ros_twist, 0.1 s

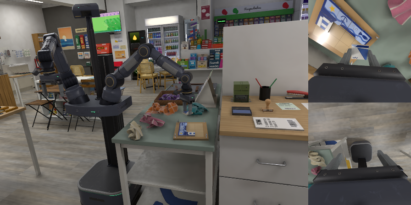R 446 5 306, 0 0 -100, 0 -100 0, 110. L 107 733 105, 0 0 -100, -73 -69 0, 49. Base. Camera 1419 973 576, -90 -32 -28, -31 95 -8

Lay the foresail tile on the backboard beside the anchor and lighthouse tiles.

right_twist: {linear: {x: 0.000, y: 0.000, z: 0.000}, angular: {x: 0.00, y: 0.00, z: 0.00}}
right_gripper: {position: 0.110}
left_twist: {linear: {x: 0.187, y: 0.081, z: -0.099}, angular: {x: 0.01, y: 0.00, z: -1.37}}
left_gripper: {position: 0.043}
cmd_vel: {linear: {x: 0.000, y: 0.000}, angular: {z: 0.00}}
